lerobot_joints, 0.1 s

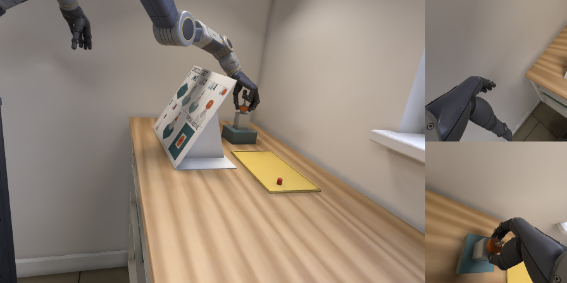R joints 4 55 -3 25 -33 -65 74, 675 -339 976, 0 0 -100, 41 -91 0, 30, tips 14 24 124, 24 69 125, 7 70 125, -9 40 58, -21 40 52. L joints 62 43 -93 131 11 -109 69, 387 200 1131, 0 -1 -100, -91 -42 0, 96, tips 15 12 123, 21 -106 124, 4 -106 125, -13 -107 122, -28 -104 102. Torso joints 789. Base. Camera -421 -699 1184, 88 38 -30, 43 -90 12
{"right_j1.pos": 4.3, "right_j2.pos": 54.8, "right_j3.pos": -3.4, "right_j4.pos": 24.8, "right_j5.pos": -33.1, "right_j6.pos": -65.2, "right_j7.pos": 74.2, "right_grip.pos": 31, "right_thumb_x.pos": 14.1, "right_thumb_y.pos": 24.2, "right_thumb_z.pos": 124.1, "right_index_x.pos": 23.8, "right_index_y.pos": 68.5, "right_index_z.pos": 124.8, "right_middle_x.pos": 6.6, "right_middle_y.pos": 69.7, "right_middle_z.pos": 124.8, "right_ring_x.pos": -9.5, "right_ring_y.pos": 40.1, "right_ring_z.pos": 57.8, "right_little_x.pos": -21.1, "right_little_y.pos": 40.1, "right_little_z.pos": 52.4, "left_j1.pos": 61.9, "left_j2.pos": 42.9, "left_j3.pos": -92.7, "left_j4.pos": 131.2, "left_j5.pos": 10.8, "left_j6.pos": -108.6, "left_j7.pos": 69.5, "left_grip.pos": 100, "left_thumb_x.pos": 15.1, "left_thumb_y.pos": 12.0, "left_thumb_z.pos": 123.1, "left_index_x.pos": 21.1, "left_index_y.pos": -105.7, "left_index_z.pos": 124.2, "left_middle_x.pos": 4.0, "left_middle_y.pos": -106.2, "left_middle_z.pos": 125.3, "left_ring_x.pos": -12.5, "left_ring_y.pos": -106.9, "left_ring_z.pos": 121.5, "left_little_x.pos": -28.1, "left_little_y.pos": -104.4, "left_little_z.pos": 102.2, "t1.pos": 788.7, "forward.pos": 0.0, "left.pos": 0.0, "turn_left.pos": 0.0}

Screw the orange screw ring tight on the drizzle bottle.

{"right_j1.pos": 5.6, "right_j2.pos": 50.8, "right_j3.pos": -3.3, "right_j4.pos": 32.1, "right_j5.pos": -30.6, "right_j6.pos": -63.3, "right_j7.pos": 64.9, "right_grip.pos": 35, "right_thumb_x.pos": 14.1, "right_thumb_y.pos": 22.2, "right_thumb_z.pos": 124.1, "right_index_x.pos": 23.8, "right_index_y.pos": 71.1, "right_index_z.pos": 124.9, "right_middle_x.pos": 6.6, "right_middle_y.pos": 72.2, "right_middle_z.pos": 124.9, "right_ring_x.pos": -9.5, "right_ring_y.pos": 39.6, "right_ring_z.pos": 58.3, "right_little_x.pos": -20.6, "right_little_y.pos": 39.6, "right_little_z.pos": 53.0, "left_j1.pos": 61.9, "left_j2.pos": 42.9, "left_j3.pos": -92.7, "left_j4.pos": 131.5, "left_j5.pos": 10.7, "left_j6.pos": -108.8, "left_j7.pos": 69.6, "left_grip.pos": 100, "left_thumb_x.pos": 15.1, "left_thumb_y.pos": 12.0, "left_thumb_z.pos": 123.1, "left_index_x.pos": 21.1, "left_index_y.pos": -105.7, "left_index_z.pos": 124.2, "left_middle_x.pos": 4.0, "left_middle_y.pos": -106.2, "left_middle_z.pos": 125.3, "left_ring_x.pos": -12.5, "left_ring_y.pos": -106.9, "left_ring_z.pos": 121.5, "left_little_x.pos": -28.1, "left_little_y.pos": -104.4, "left_little_z.pos": 102.2, "t1.pos": 788.6, "forward.pos": 0.1, "left.pos": 0.1, "turn_left.pos": 0.0}
